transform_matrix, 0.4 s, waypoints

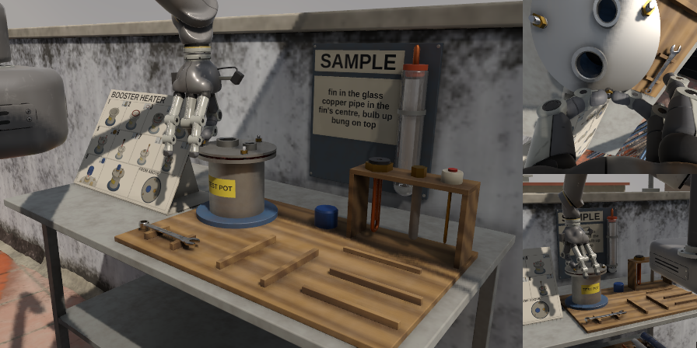R 593 280 185, 1 -4 -100, -90 -43 0, 5, tips 0 -16 158, 30 97 175, 0 12 160, -30 98 175. Base. Camera -30 -565 385, 67 70 -26, 72 -69 0
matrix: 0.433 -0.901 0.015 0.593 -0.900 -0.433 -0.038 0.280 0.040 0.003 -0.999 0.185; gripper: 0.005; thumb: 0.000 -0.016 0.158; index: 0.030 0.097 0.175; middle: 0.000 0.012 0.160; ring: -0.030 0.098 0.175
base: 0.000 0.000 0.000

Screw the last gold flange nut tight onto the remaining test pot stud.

matrix: 0.320 -0.941 0.110 0.591 -0.933 -0.333 -0.133 0.281 0.162 -0.060 -0.985 0.184; gripper: 0.000; thumb: 0.000 0.006 0.142; index: 0.030 0.095 0.176; middle: 0.000 -0.022 0.134; ring: -0.030 0.095 0.176
